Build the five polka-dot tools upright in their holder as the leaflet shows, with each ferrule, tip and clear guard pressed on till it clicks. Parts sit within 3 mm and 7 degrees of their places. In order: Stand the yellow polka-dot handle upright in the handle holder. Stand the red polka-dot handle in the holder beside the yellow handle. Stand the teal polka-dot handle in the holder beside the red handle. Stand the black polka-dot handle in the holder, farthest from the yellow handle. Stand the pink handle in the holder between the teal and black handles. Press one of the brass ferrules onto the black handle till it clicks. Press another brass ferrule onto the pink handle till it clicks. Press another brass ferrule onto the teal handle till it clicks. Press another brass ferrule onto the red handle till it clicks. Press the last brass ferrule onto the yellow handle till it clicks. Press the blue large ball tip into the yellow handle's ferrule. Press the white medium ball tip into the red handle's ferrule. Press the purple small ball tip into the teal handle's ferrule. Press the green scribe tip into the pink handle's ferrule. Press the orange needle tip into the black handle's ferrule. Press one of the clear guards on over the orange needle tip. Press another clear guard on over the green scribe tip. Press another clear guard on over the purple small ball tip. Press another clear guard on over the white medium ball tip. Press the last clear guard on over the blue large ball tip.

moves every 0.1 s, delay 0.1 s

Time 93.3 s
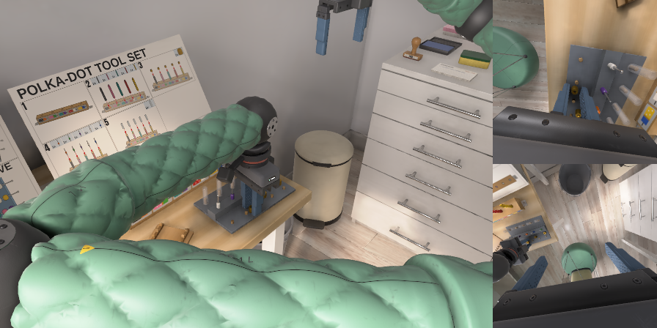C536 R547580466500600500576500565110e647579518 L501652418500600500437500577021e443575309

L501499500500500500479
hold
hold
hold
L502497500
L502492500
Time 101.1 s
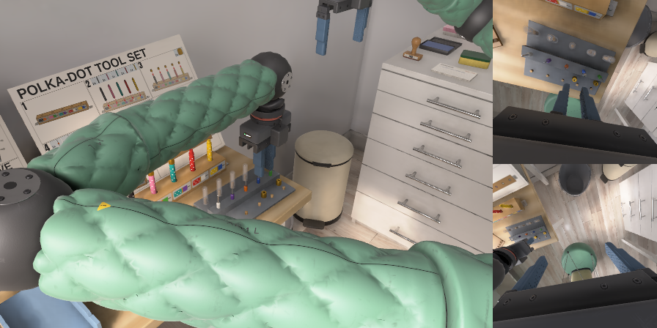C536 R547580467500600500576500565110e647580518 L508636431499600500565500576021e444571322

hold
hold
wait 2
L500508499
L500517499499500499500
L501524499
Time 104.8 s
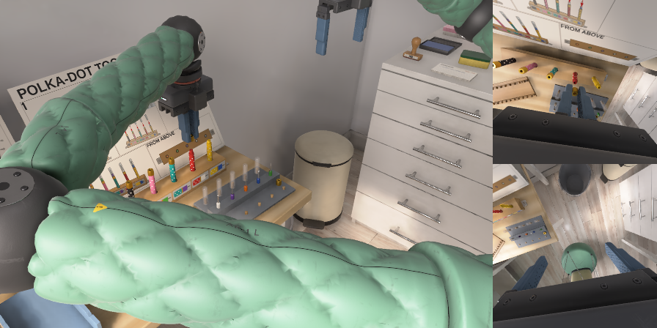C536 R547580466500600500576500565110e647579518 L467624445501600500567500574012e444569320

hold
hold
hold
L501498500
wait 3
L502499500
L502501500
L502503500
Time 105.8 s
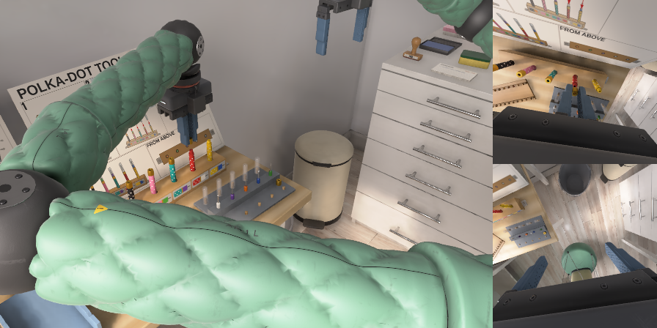C536 R547580466500600500576500565110e647579518 L467626445500600500567500574012e444570320

L501504500
L501504500
L502503500
L502503499
L502503499
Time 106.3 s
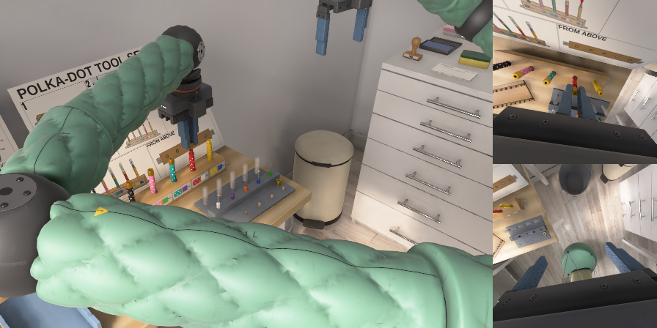C536 R547580466500600500576500565110e647579518 L467629445500600500567500574012e444571321

L501504500
L501504500
L501504500
L501504500
L501503500
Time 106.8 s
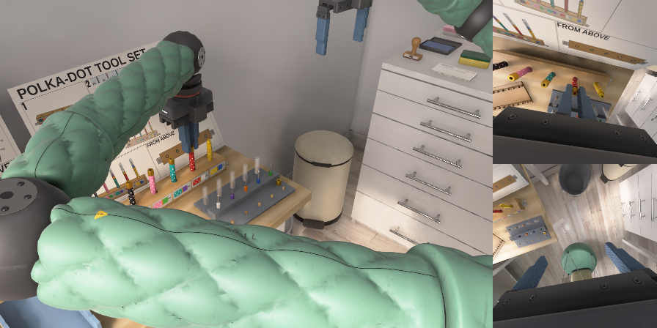C536 R547580466500600500576500565110e647579518 L467631445500600500567500574012e444573321

L502503500
L502503500
L501502500
hold
hold
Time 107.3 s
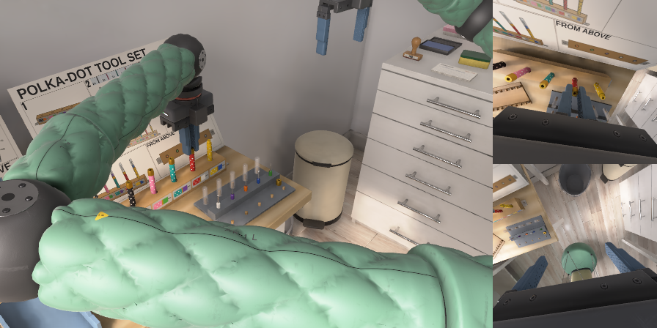C536 R547580466500600500576500565110e647579518 L467632445500600500567500574012e444573321

hold
L501500500
L502499500500500500514
L502498500500500500509
Le501498506
hold
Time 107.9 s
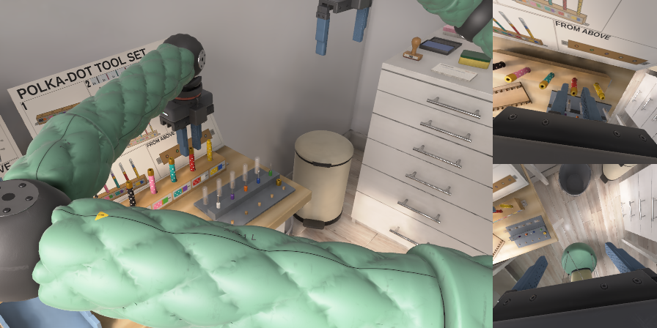C536 R547580467500600500576500565110e647580518 L467633445500600500567500574021e444573321

hold
L501491499
L503485499
L511482499
L522485498500501500500
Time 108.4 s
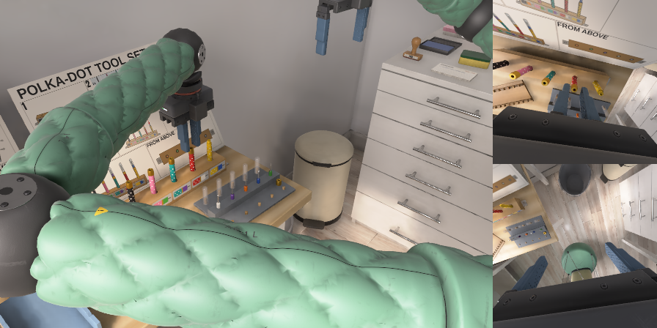C536 R547580466500600500576500565110e647580518 L468629445501600500567500574021e444571321

L535489497500502501500
L546494496
L551498496500502500500e502497515
L554499496500502499500e503497519
L554498495500502500500e504497522
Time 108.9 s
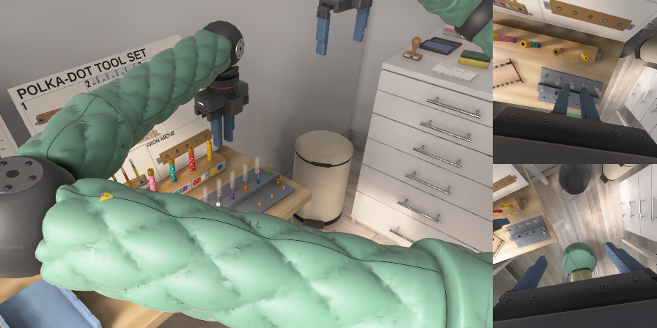C536 R547580466500600500576500565110e647580518 L488626443500600500570500572021e445569324

L554499495500502500500e504499523
L551503495500502500500e504500523
L546509496e504503524
L534517497500501499500e502510519
L523523498e501513515
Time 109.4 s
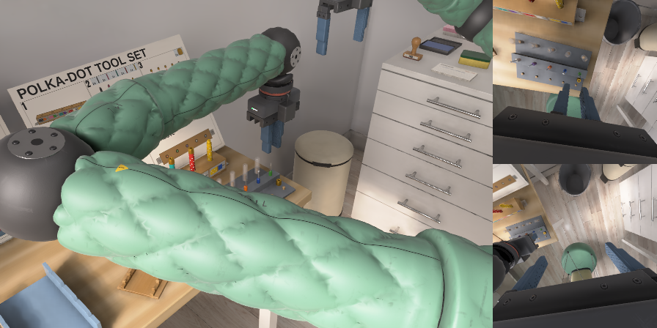C536 R547580467500600500576500565110e647579518 L514628441499600500572501570021e447566333

L512522498
L505515499
L501507499
hold
hold
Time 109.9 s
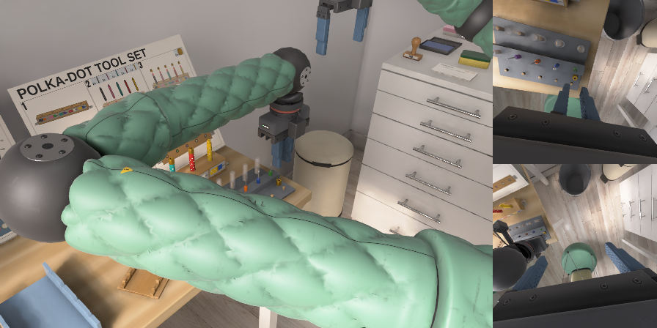C536 R547580467500600500576500565110e647579518 L518637440500600500572500569021e447570337

hold
L501499500
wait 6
L500499499
hold
hold
hold
L501504499
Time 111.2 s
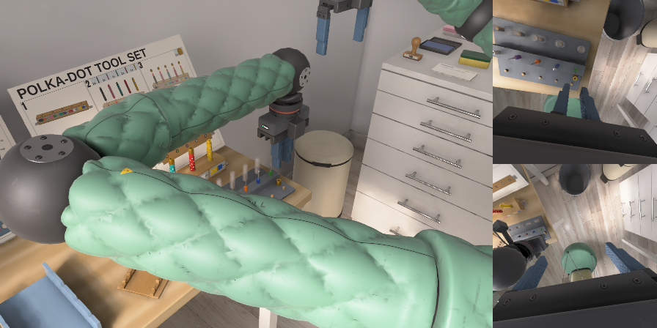C536 R547580467500600500576500565110e647579518 L518637440500600500572500569021e447571337

L501510499
L501517499
L501521499
L501519499
L501516499
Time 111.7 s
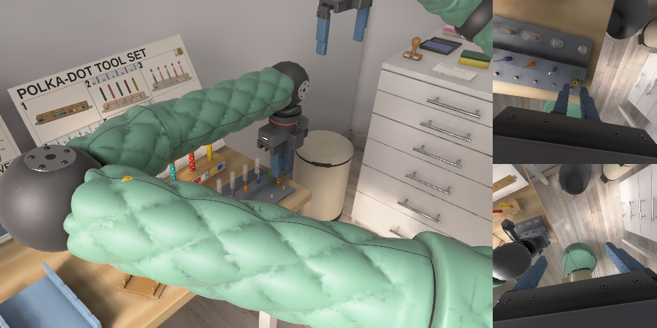C536 R547580467500600500576500565110e647580518 L518645440500600500572500569021e447574337

L501513499
L501512499e501505505
L501507499500499500500e501505505
L500502500e500505503
L500500500
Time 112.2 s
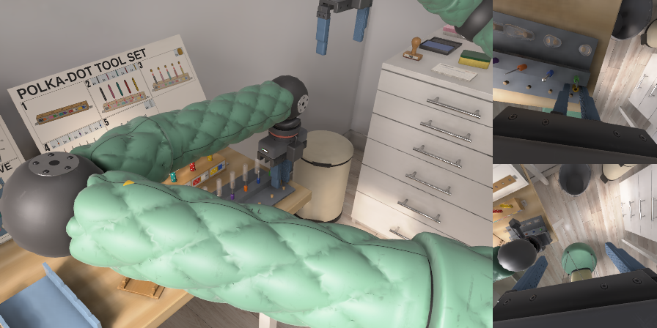C536 R547580467500600500576500565110e647579518 L518651440500600500571500570021e446577338

hold
L501499499500500501479
hold
hold
hold
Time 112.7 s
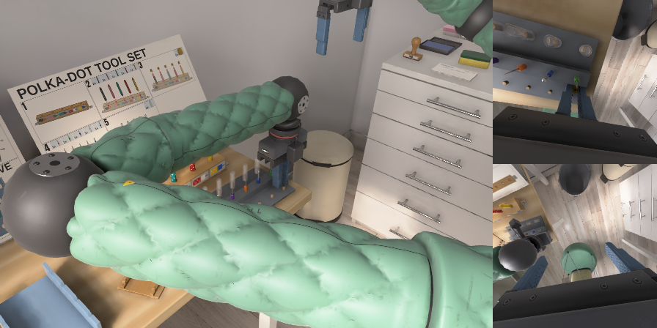C536 R547580467500600500576500565110e647579518 L518652440499600500571500570012e446578338

L501498500
L501493500
L501486499
L501479499
L501474500
L501464500e502485500
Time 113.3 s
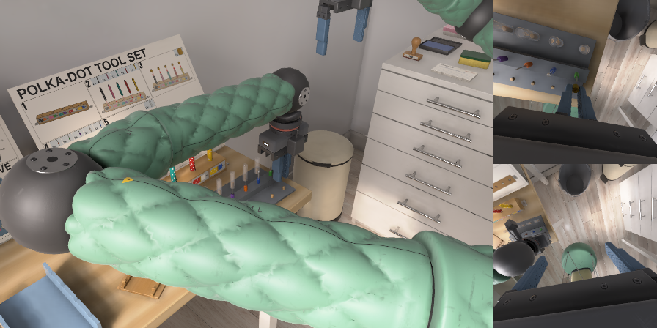C536 R547580467500600500576500565110e647579518 L518646440500600500571500570012e446576338

L500456500500499500500e503479499
L496453501
L489457503500498500500
L476467507
L464477511500498500500
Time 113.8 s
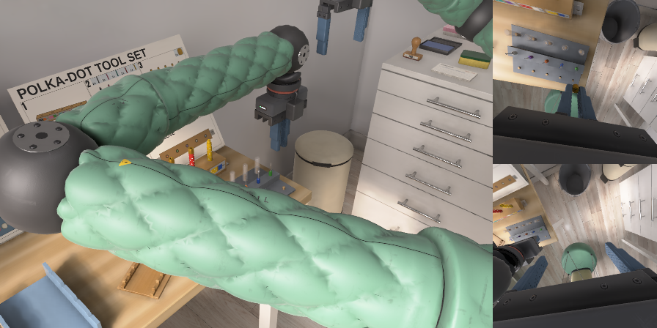C536 R548580466500600500576500565110e647579518 L515625441500600500570500571012e447566335

L455488514e499501495
L451495515500498500500e499504497
L450498516e499506500
L452499515500499501500e499508503
L459502514500499501500e499509505
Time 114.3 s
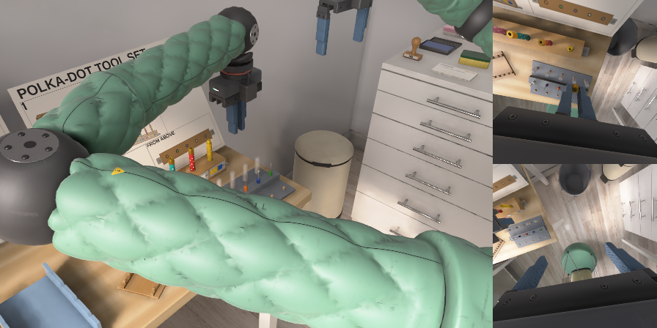C536 R547580467500600500576500565110e647580518 L490621449500600500568500573012e447565331

L467507511e499510505
L479510508e500509508
L490510505
L498506502
L500502500
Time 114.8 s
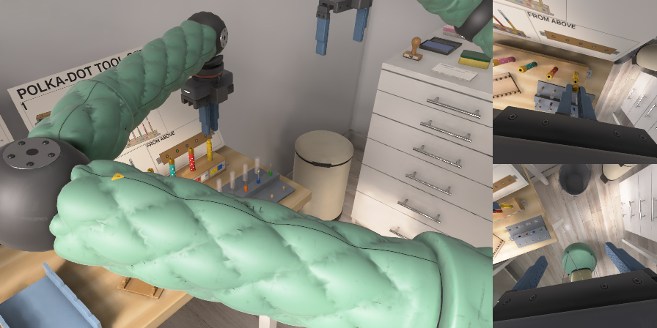C536 R547580466500600500576500565110e647579518 L478625454500600500568500574012e446568332

hold
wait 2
L501500500
L502502500
L502503499
L501503499
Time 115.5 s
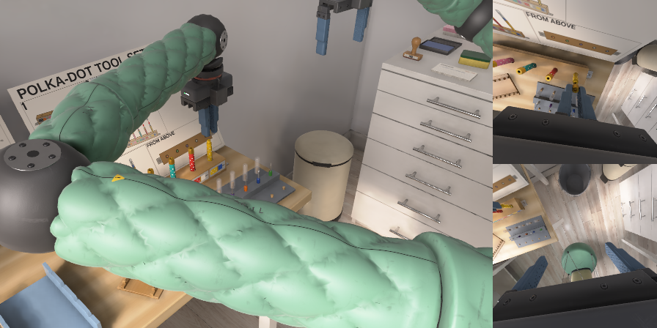C536 R547580466500600500576500565110e647579518 L478626454500600500568500574012e446569332

L501503500
L501504500
L501504500501500500500
L501504499
L502504499
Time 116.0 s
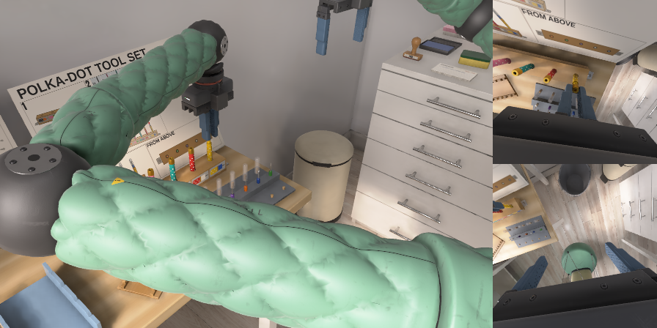C536 R547580467500600500576500565110e647579518 L478629454500600500568500574012e446570332

L502504500
L501504500
L501504500
L501504499
L501503499
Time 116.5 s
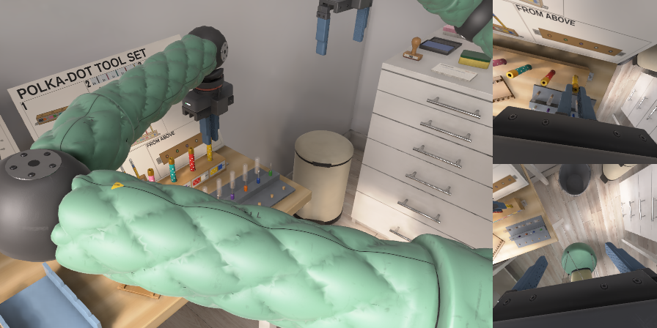C536 R547580467500600500576500565110e647579518 L478632454500600500568500574012e446572331

L501503499
hold
hold
L501500500
L501499500500500500514
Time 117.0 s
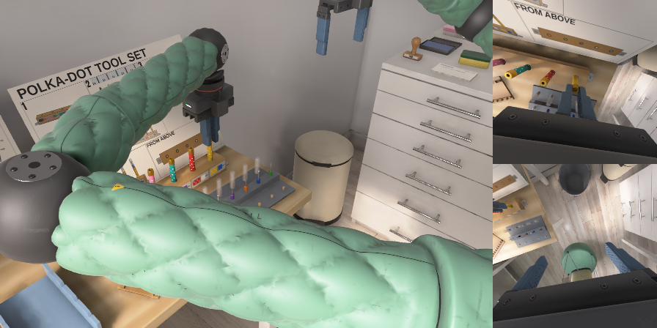C536 R547580466500600500576500565110e647580518 L478632454500600501568500574012e446572331

L501499499500500500509
hold
hold
L501496500
L502490500
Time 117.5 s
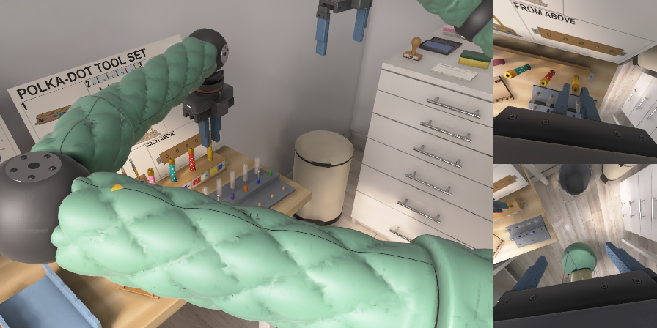C536 R547580467500600500576500565110e647579518 L478633454500600500568500574021e446572331

L504484498501500500497e501495502
L512483493500501500500e501493501
L521485487500502500500e501494500
L533490481500503500500e500497497
L542495476500503500500e500499497
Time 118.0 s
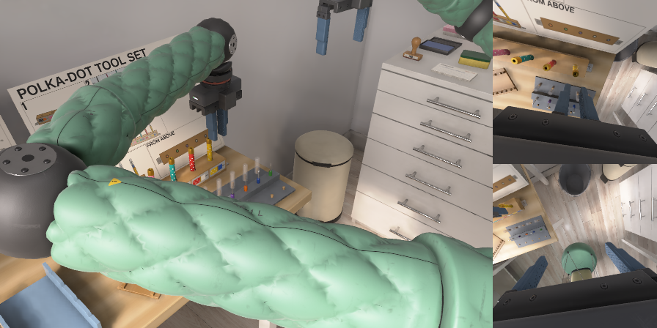C536 R547580466500600500576500565110e647579518 L484626450500600501569499572018e446569330

L545502474499503500500
L543507475
L535517480499501499500
L523523487
L511523493e499513505
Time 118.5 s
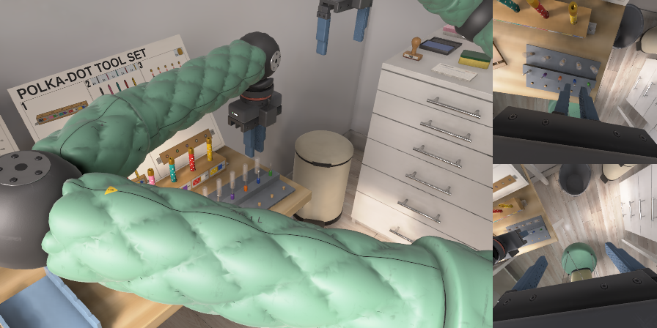C536 R547580466500600500576500565110e647579518 L504631439500600500572500570018e445569327

L505516497e499507503
L502509499e500507505
Le500505504
hold
hold
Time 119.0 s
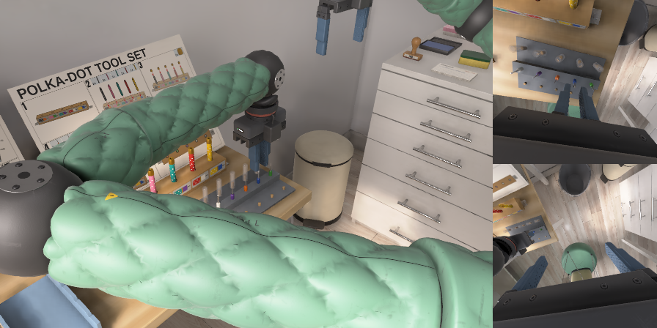C536 R547580466500600500576500565110e647579518 L505637437500600500572500570018e445572327

hold
L501504500
L501511499500501501500
L501515499
L501515500
L501514500
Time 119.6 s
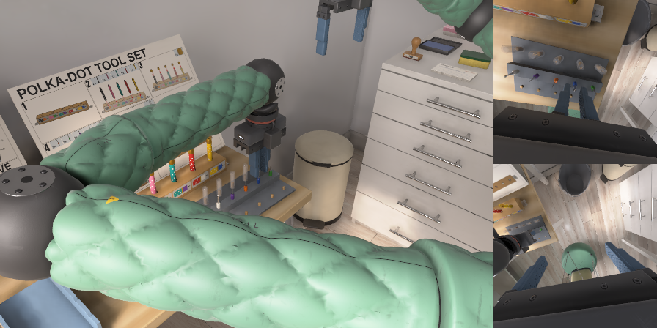C536 R547580467500600500576500565110e647580518 L505642437500600500572500569018e445574328

L501513499
L501508499
hold
L501499500
L501499500501500500482
hold
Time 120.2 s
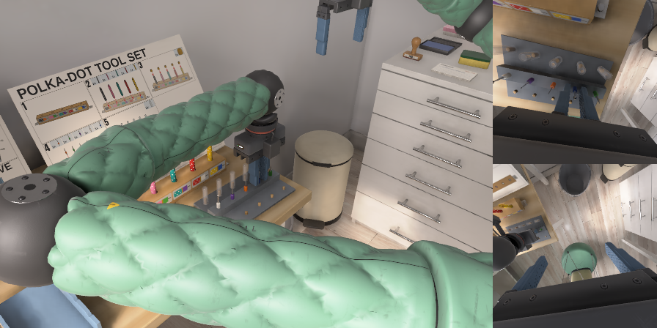C536 R547580466500600500576500565110e647580518 L505647437500600500572500569018e444577328

L501498500500500500500
hold
L501497500
L501492499
L501485499
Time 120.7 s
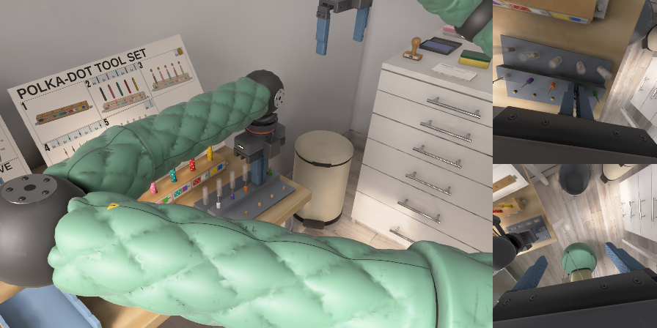C536 R547580467500600500576500565110e647580518 L505647438500600500572500569006e444577328

L501480499e501490501
L501477500
L501467500500499500500
L500459500
L496455502500498500500
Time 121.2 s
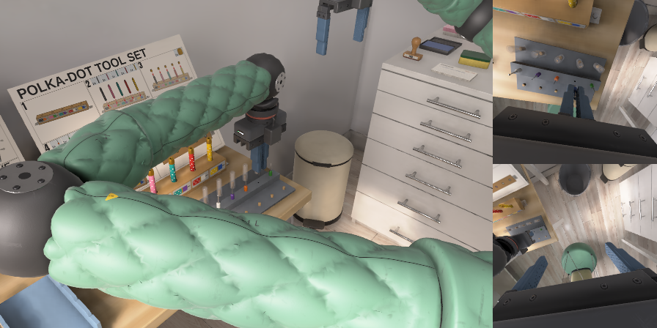C536 R547580466500600500576500565110e647580518 L505637437500600500572500570006e445572327

L490458506e503485503
L477467514500498500500e503489506
L466479521500498500500e502495508
L458489526500498500500e502501513
L456496528500498501500e502504516
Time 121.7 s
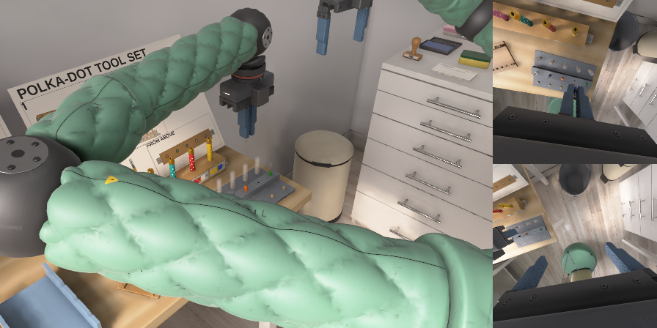C536 R547580466500600500576500565110e647579518 L496619443500600500570500572006e446564327

L461502524e501508515
L468507519e501509515
L480510512
L490510506
L497506502
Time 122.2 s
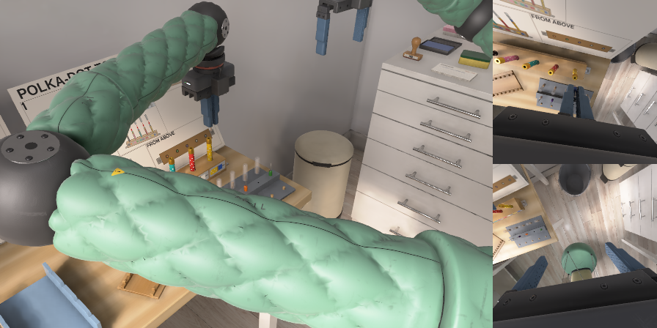C536 R547580467500600500576500565110e647579518 L478621454500600500568500573006e447566332

hold
hold
hold
hold
L501500500
L501502500500500499500
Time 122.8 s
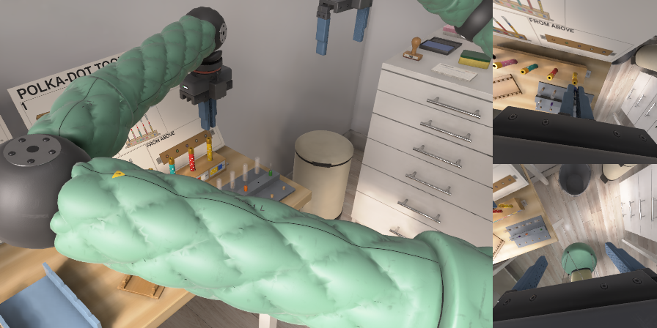C536 R547580466500600500576500565110e647579518 L477623455499600500568500573006e446567332

L501504499
L501504499
L501504499
L501504500
L501504500
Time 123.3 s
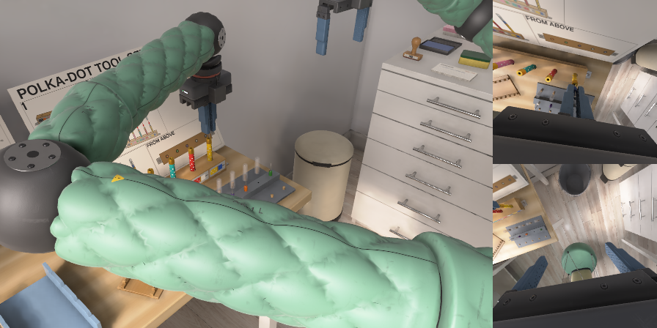C536 R547580466500600500576500565110e647579518 L477625455500600500568499573006e446569332

L501504500
L501504499
L501505499
L501506500
L501506500
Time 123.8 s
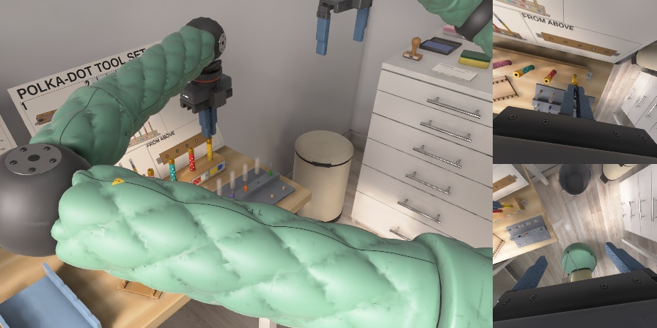C536 R547580466500600500576500565110e647579518 L477628455500600500568499573006e446570332

L501507499
L501509499
hold
L501506500
hold
hold
